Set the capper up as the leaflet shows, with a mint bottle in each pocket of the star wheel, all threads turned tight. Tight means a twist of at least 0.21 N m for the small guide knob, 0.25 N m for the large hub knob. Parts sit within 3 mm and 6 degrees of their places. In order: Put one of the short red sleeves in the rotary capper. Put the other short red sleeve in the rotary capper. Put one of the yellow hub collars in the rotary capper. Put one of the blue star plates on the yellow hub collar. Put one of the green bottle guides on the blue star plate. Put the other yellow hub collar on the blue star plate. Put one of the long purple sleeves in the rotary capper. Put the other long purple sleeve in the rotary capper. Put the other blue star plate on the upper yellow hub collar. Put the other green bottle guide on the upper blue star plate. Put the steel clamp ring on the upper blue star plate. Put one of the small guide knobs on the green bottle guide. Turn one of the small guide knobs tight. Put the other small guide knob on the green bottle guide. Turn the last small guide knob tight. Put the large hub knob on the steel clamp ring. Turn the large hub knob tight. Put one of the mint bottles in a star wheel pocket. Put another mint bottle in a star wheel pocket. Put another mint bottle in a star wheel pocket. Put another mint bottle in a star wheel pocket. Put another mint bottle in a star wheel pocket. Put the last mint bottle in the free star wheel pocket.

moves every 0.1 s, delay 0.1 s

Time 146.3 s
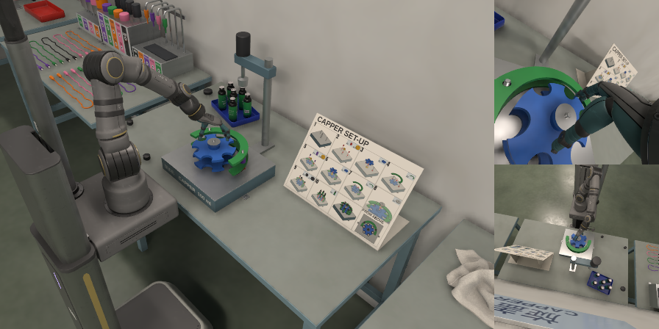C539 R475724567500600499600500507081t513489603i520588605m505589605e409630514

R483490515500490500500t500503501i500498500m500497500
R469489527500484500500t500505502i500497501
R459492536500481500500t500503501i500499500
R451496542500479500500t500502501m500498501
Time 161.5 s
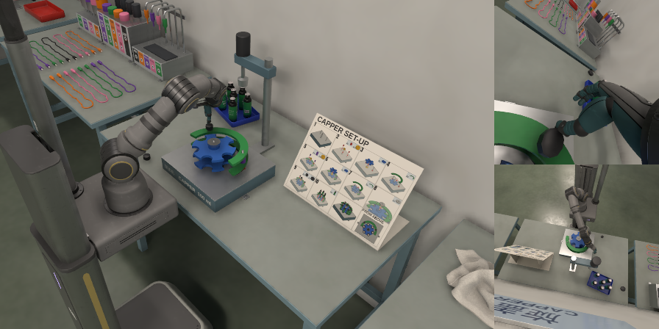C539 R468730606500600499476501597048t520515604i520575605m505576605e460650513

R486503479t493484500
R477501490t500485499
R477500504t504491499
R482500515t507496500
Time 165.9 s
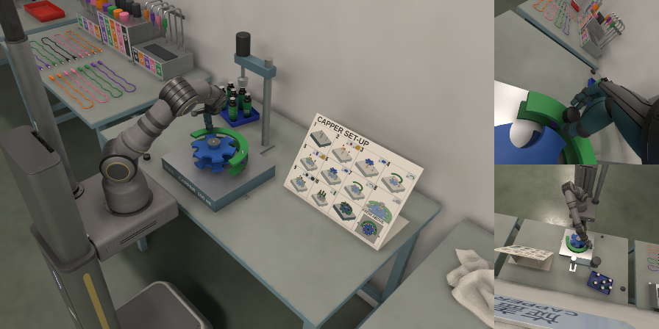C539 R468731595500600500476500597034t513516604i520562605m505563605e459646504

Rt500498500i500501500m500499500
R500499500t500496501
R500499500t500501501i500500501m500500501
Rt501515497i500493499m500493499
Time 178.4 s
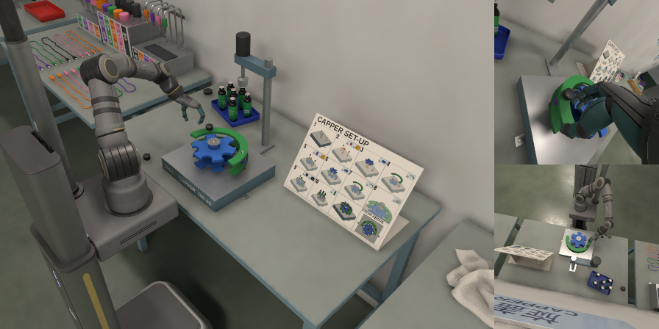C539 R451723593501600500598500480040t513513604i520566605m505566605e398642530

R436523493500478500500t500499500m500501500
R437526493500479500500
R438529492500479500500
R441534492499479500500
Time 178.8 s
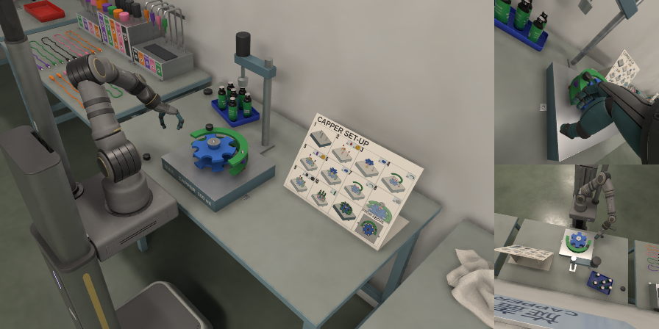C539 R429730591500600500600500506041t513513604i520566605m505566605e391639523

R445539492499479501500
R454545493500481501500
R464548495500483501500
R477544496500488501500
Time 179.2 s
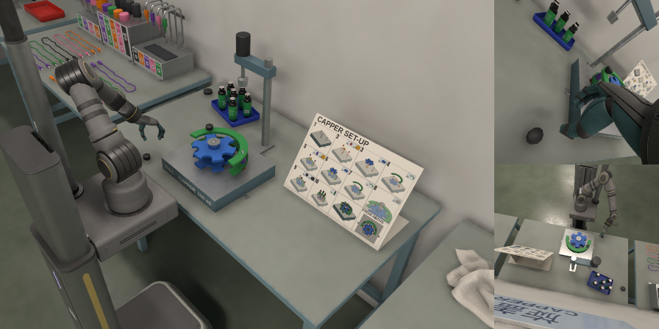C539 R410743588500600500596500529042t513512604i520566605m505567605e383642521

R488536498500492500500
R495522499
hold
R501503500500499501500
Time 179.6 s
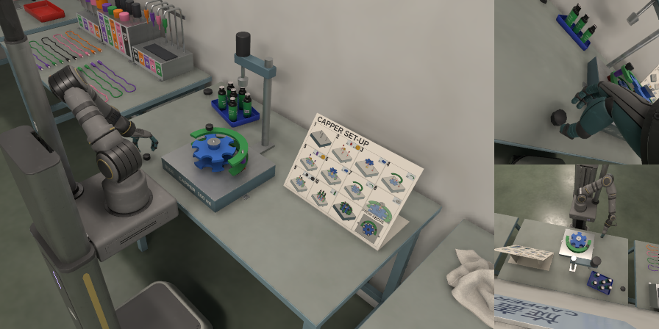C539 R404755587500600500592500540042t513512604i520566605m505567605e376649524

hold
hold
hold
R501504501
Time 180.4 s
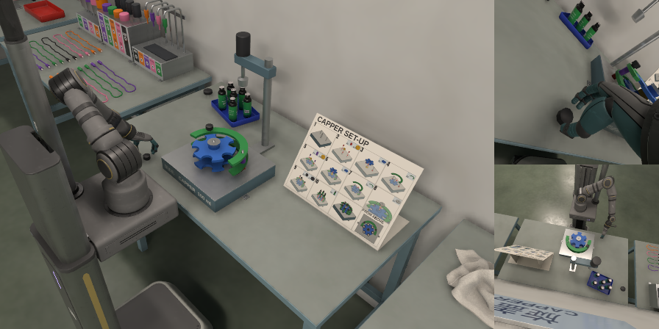C539 R404759588500600500592500540039t513513604i520566605m505565605e375652525

R501510500t500504500i500495500m500496500
R501505500t500504500m500496500
Rt500504500i500496500m500496500
Rt500504500i500497500m500496500
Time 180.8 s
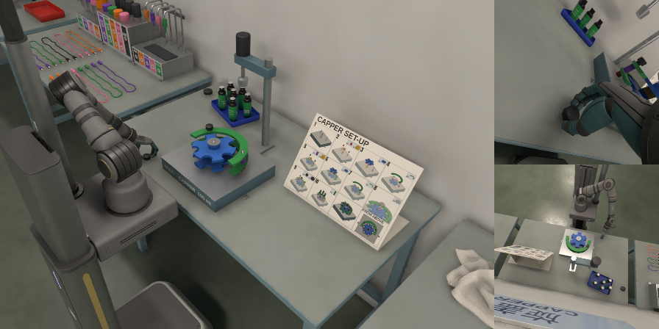C539 R404764588500600500592500540030t513519605i520561605m505561605e374655527

Rt500504500i500497501m500496501
Rt500499500i500497501m500496501
Rt500503499i499500500m500499499
Rt500510498i499497499m500497498
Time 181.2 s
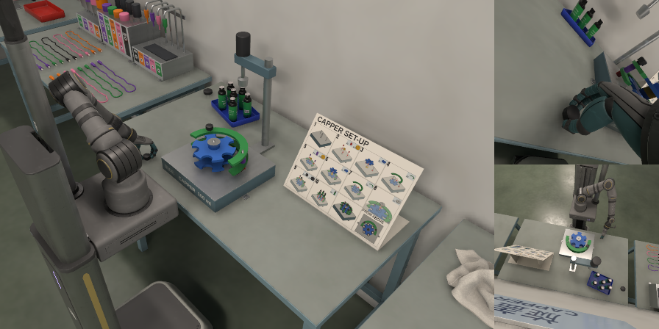C539 R404764588500600500592500540026t513519605i520558606m505557606e374655527

Rt501518495i499495498m500494497
Rt501518495i499493498m500493497
Ri499491498m500491497
R502493500500499500500
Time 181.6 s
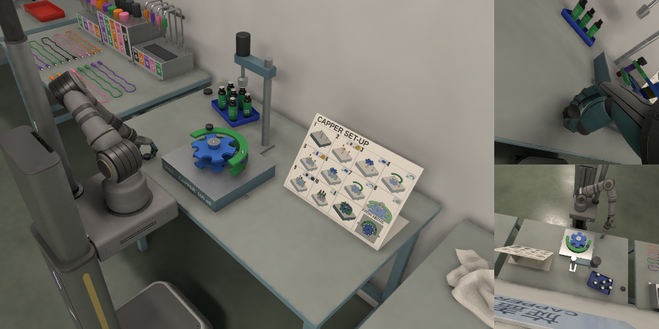C539 R404764588500600500592500540023t513523604i520558605m505558605e374655527

R502481500500498500500
R505464501500495500500
R510449503500493500500
R519441506500491500500
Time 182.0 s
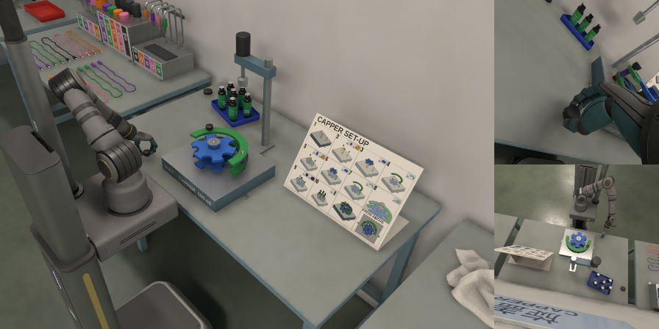C539 R404757588500600500590500543022t513523604i520558605m505557605e375651525

R529440509500490500500
R539444512500490500500
R547450514500491500500
R554457516500492500500
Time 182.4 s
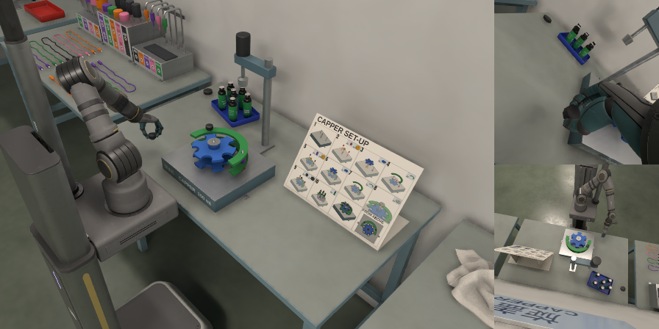C539 R413738592500600500585500553022t513522604i520558605m505557605e386639518

R560464516500492500500
R564470515500491500500
R566475513500490500500
R568479509501489500500
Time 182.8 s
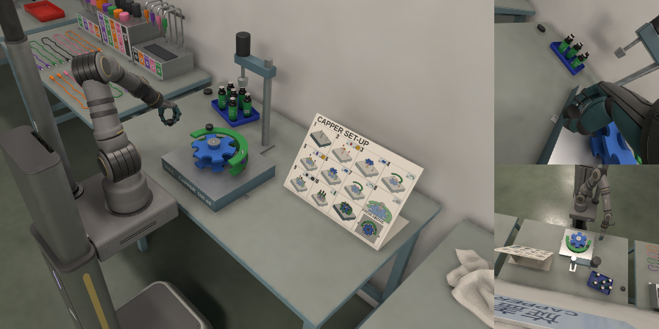C539 R432726597500600499579501561022t513522604i520558605m505557605e399633517

R569482504501487500500
R570486497501486500500
R570490488500485500500
R568494479500484499500
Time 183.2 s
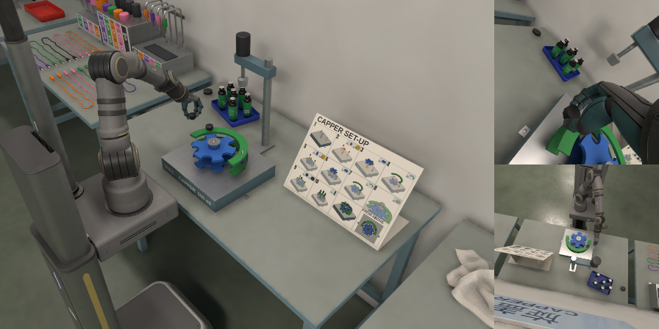C539 R454721599499600500570501572022t513522604i520558605m505557605e411632517

R565498471500485499500
R561500463501486499500
R557502457500487500500
R554503451500488500500
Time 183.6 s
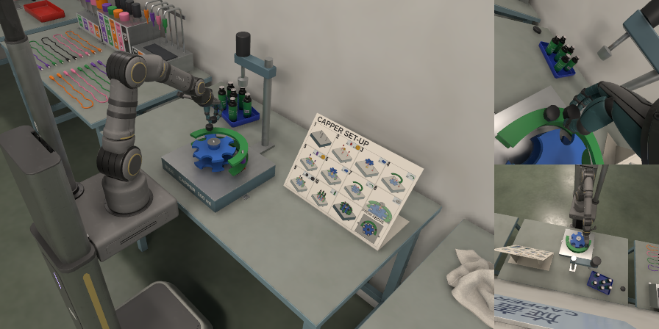C539 R475720590500600500557500582022t513522604i520558605m505557605e424631513

R551504448500488500500
R548505446501489500500
R545506445501488500500
R539508450501487500500
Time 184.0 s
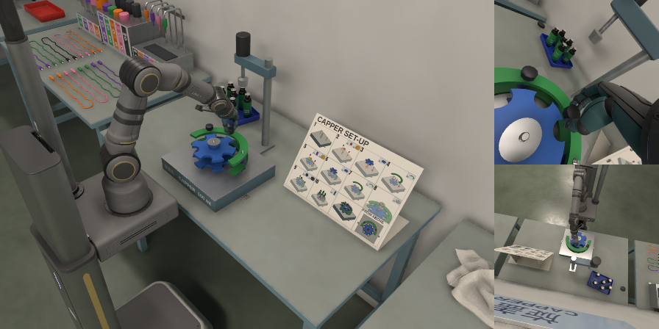C539 R491722573500600500546500589022t513522604i520558605m505557605e435631504

R531509459500484499500
R522508471500485499500
R512505484
R505502493500495500500
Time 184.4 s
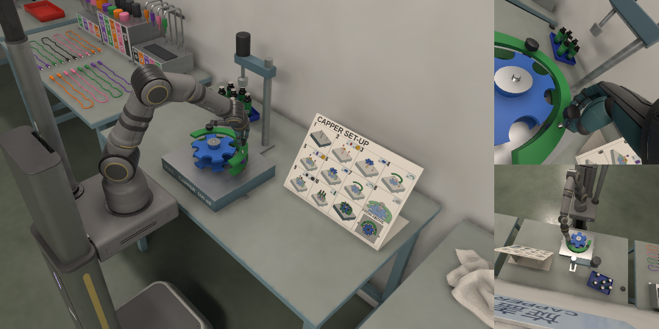C539 R501724561500600500530500595022t513522604i520558605m505557605e444633496

hold
R501500499
hold
hold
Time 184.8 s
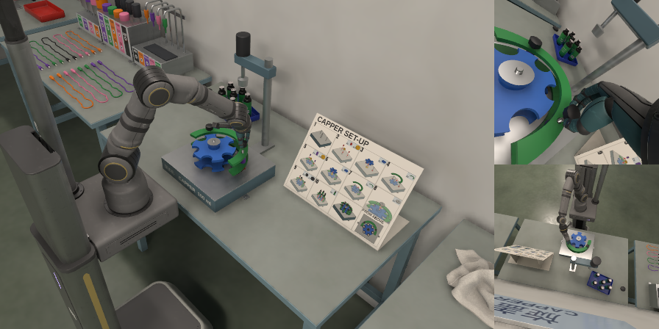C539 R502725560500600500528500596022t513522604i520558605m505557605e445634495

R500503497500500501500
R499506495501500502500
R499509495
R499510497
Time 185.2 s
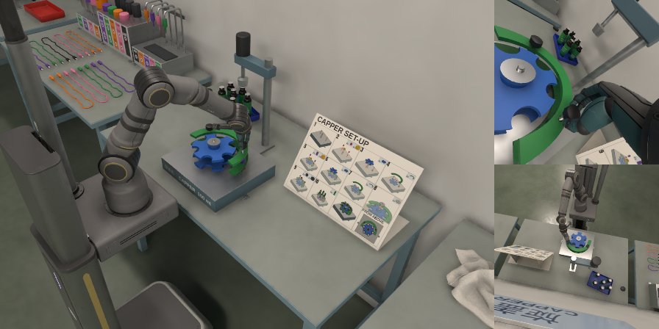C539 R502726559499600501528500596022t513522604i520558605m505557605e446634495

R500510499
R500509500
hold
hold
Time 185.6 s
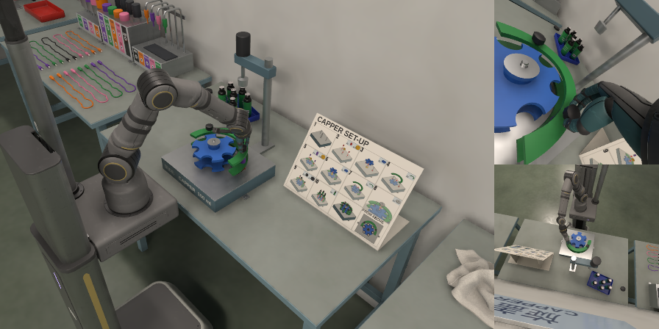C539 R501729558498600501528499596022t513523604i520558605m505557605e448635494

R501501499
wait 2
Rt501513497i499493498m500493498
Rt500505499i500497499m500497499
Rt500499500i500501500m500501500
Rt500499500i500501500m500501500
Rt500498500i500502500m500502500
Rt500498500i500502500m500502500
Rt500496500i499503500m500503500
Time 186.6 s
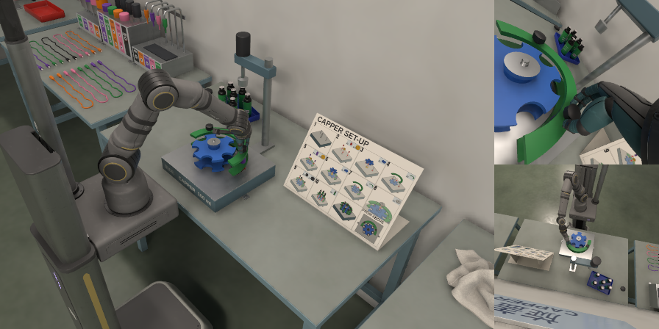C539 R502730558498600501528499596027t513521604i521560605m505560605e448636494

Rt500497500
Rt500497500m500501500
hold
Rt500497500i500501500m500502500
R501500502t500497500i500502500m500503500
R501500503m500502500
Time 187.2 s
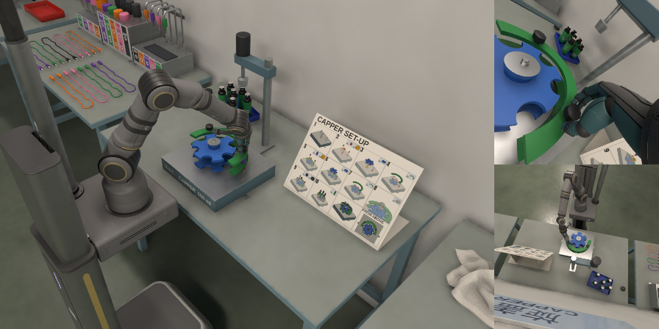C539 R502730558498600501528499596035t513516604i520563605m505563605e448636494

R501500505t500495500i500504500m500504500
R502500505t500498500i500502500m500502500
R502500505499500499500t500494500i500505500m500505500
R502500505t500498500i500502500m500502500
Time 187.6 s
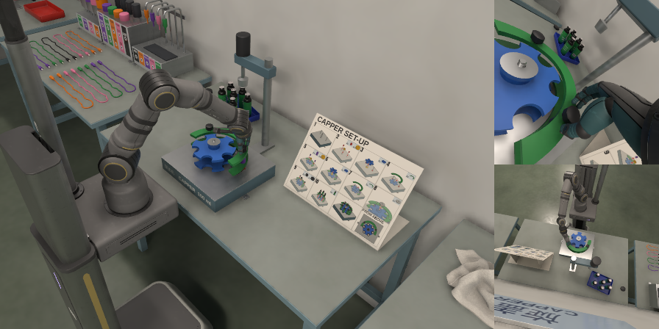C539 R502730559498600501528499596041t513512604i520566605m505567605e449636495

R502500505t500494500i500506500m500506500
R502500505t500498500i500502500m500502500
R502501504500500499500t500494500i500506500m500506500
R501501505
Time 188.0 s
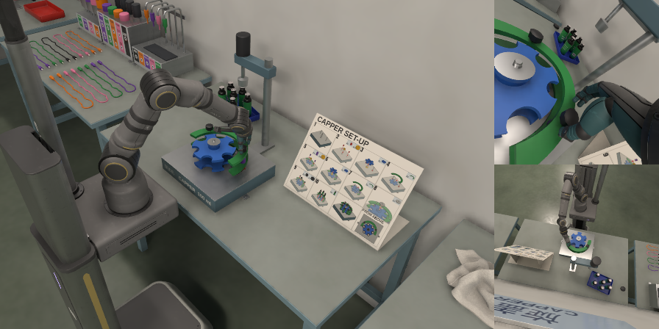C539 R503730561499600500528500596051t512508604i520571605m505571605e449636496

R496501511
R492500518
R493500523
R499500526
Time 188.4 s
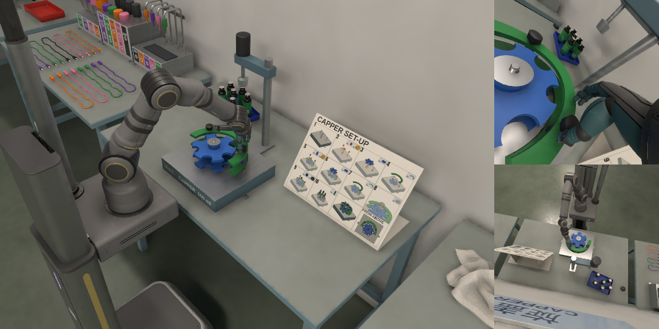C539 R501730565500600500528500596063t511499604i520575605m505575605e449637498

R510500522t501505501
R520500516t498507501
R525500502t495508500
R524500490t492507500
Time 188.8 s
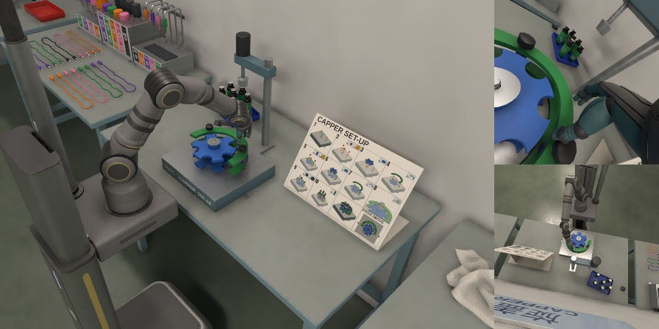C539 R503730572500600500528500596062t521501605i520575605m505575605e451638502

R517501480
R506501474500499500500t489496500
R492501477t492491499
R481500484t497489499
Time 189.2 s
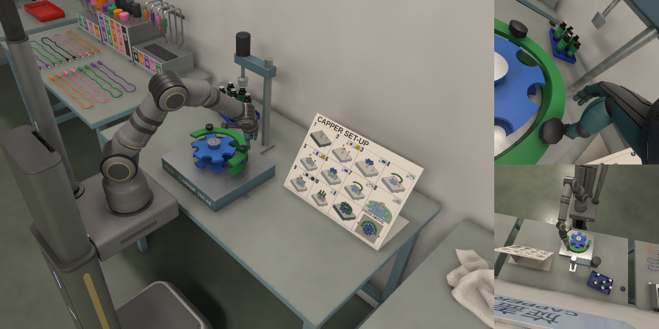C539 R508730566500600500528500596051t510511605i520575605m505575605e453640500

R477500498t500491499
R478500509t503493500
R486500519t506495501
R496500524t508499501
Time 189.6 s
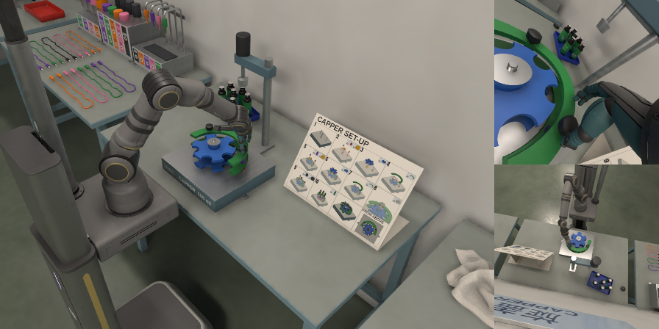C539 R502730565500600500528500596064t504498603i520575605m505575605e450637498

R509500523t509504501
R520500517t504509501
R525501504t499510501
R525500491t495509501
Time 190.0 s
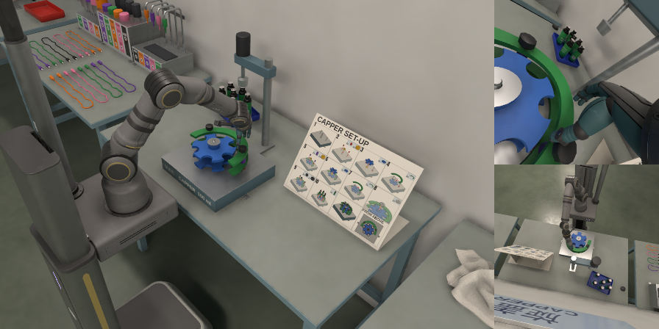C539 R503730571499600500528500596064t522499604i520575605m505575605e451638502

R517501480t490505500
R507501474t488498500
R493502476t489491499
R482502483t493485499
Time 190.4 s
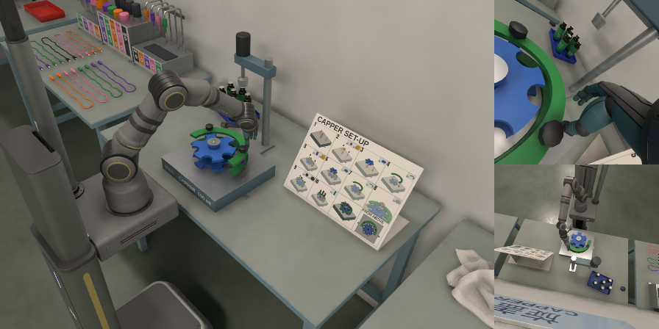C539 R508730567500600500528500596046t512516604i520575605m505575605e453640501

R477502496t499484499
R478501509t503488500
R486500519t506493500
R496500524t508498501
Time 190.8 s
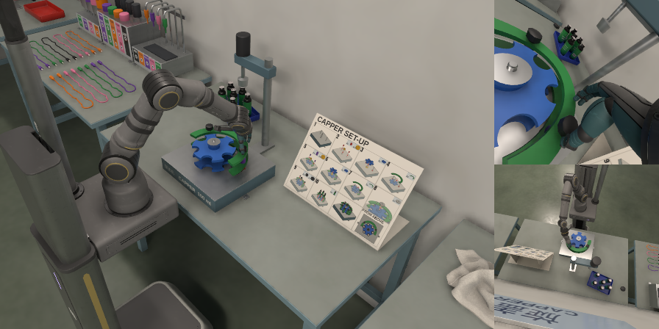C539 R502731565500600500528500596065t505497603i520575605m505575605e450637498

R509500522t508503501
R520500516t504507501
R525500503t499509501
R525500491t495508501
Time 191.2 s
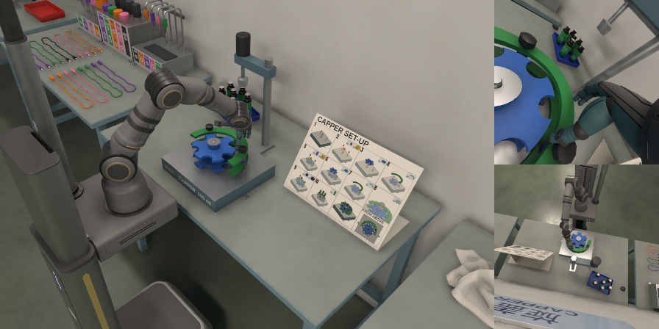C539 R503731571499600500528500596066t523496604i520575605m505575605e451639501

R518500481t492508501
R509501475t487503501
R496502476t485494500
R485503480t486485500
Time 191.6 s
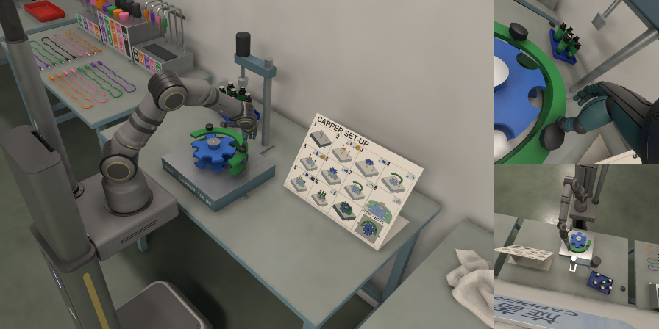C539 R507730568500600500529500596042t522521604i520575605m505575605e453640501

R478504492t486477500
R475504505t494472500
R484502517t500479498
R495501524t508489499
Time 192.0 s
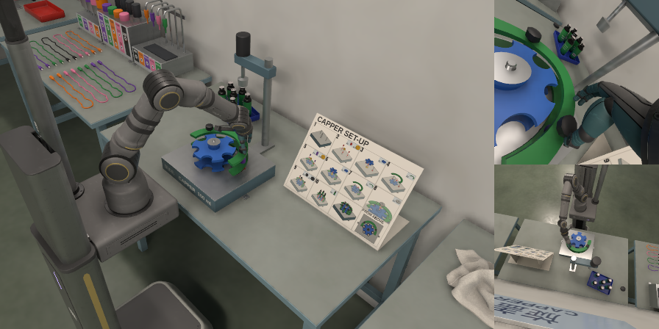C539 R503731564500600500528500596060t500503603i520575605m505575605e450637498

R509500522t509498501
R518500517t511505502
R523499507t505512503
R525500495t496516502
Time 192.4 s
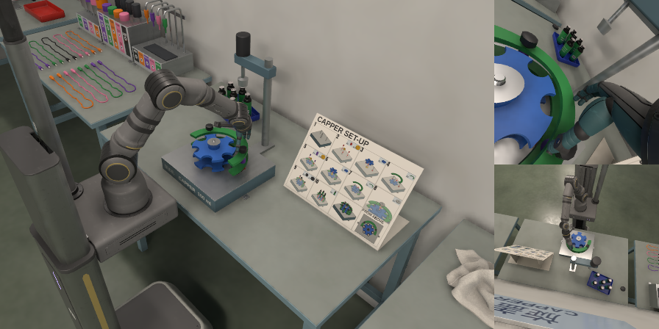C539 R503731571499600500528500596076t521487601i520575605m505575605e452639501

R519500482t490515502
R511501475t485511501
R500503474t479503501
R489504479t477491501
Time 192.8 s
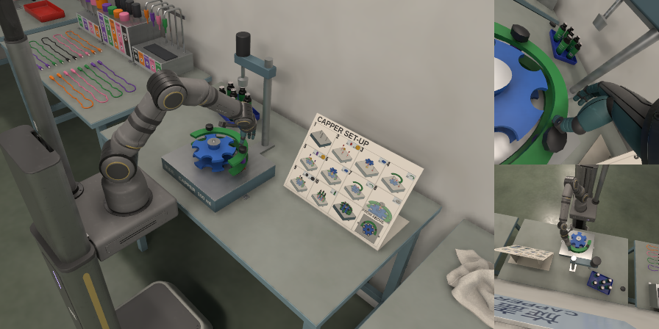C539 R506730568499600500529500596044t530518602i520575605m505575605e453639501

R483504490t477481501
R483504500t480471501
R490504509t481463501
R499505515t484460499
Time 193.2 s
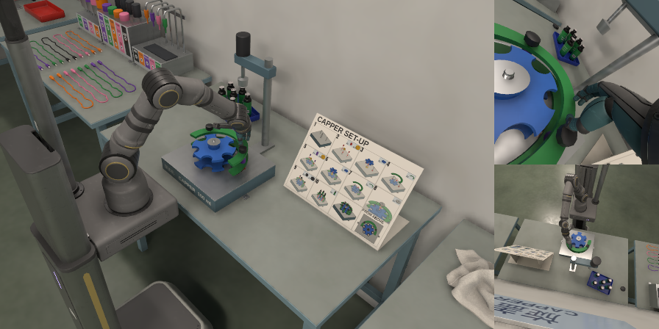C539 R502730567500600500528500596034t514529600i520575605m505575605e450637498

R514505514t486465496
R524503509t487474494
R528501498t487487494
R528500488t484495496
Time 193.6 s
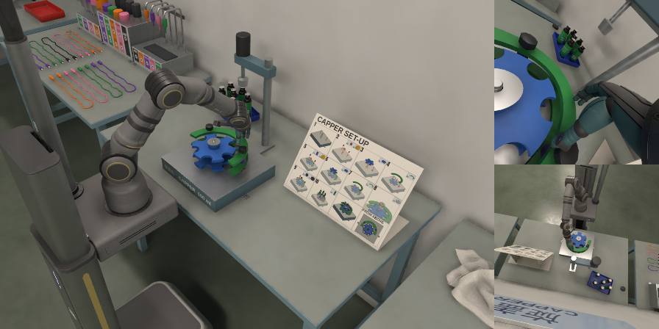C539 R502731572499600500529501596072t518490602i520575605m505575605e451639502

R522500478t481501497
R514500472
R504501473t470501498
R493499483t471506499
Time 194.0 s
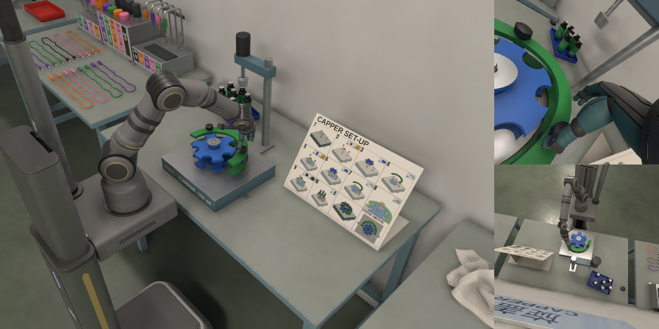C539 R507731566501600500531500595076t516486600i520575605m505575605e453640500

R485501494t496509503
Rt509510505
Rt512509505
Rt508507502
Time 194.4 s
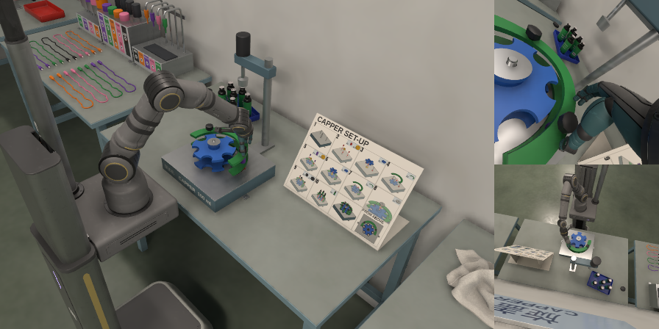C539 R503732563500600500528500596066t507497603i520575605m505575605e451638497

hold
Rt502503500
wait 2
R499499501t502503501
hold
Rt502504501
Rt503504500
hold
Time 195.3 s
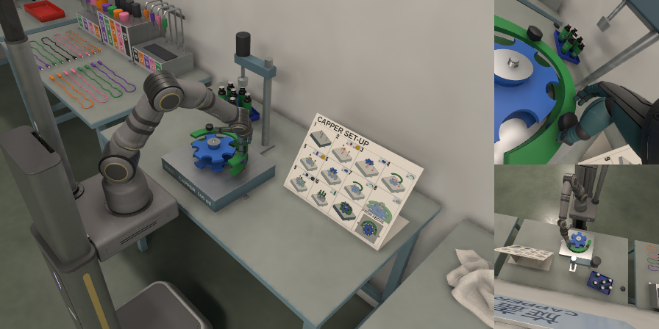C539 R503732563500600500528500596061t512502604i520575605m505575605e451638497

Rt503505500
hold
R497499504
R491498510t504505501
R490498517
R494498523t504507501
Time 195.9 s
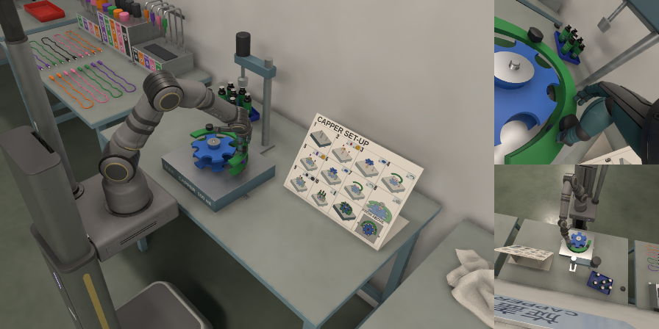C539 R502731564500600500528500596063t512500604i520575605m505575605e451637497

R504499524
R515500519t499509500
R522500508
R524500495t496503500
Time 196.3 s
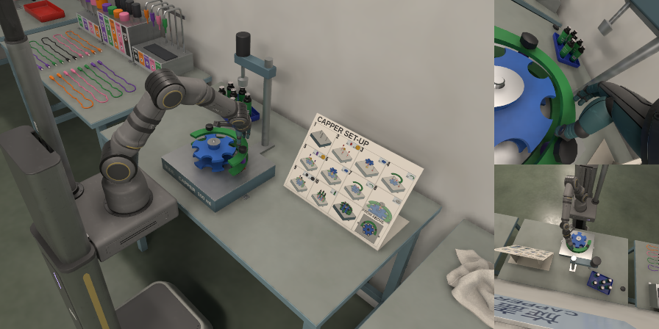C539 R502731572500600500528500596055t518507605i520575605m505575605e451639501

R518500485t495500500
R509501477t494496500e500498492
R498501476t494492499e494494490
R486501480t496488499
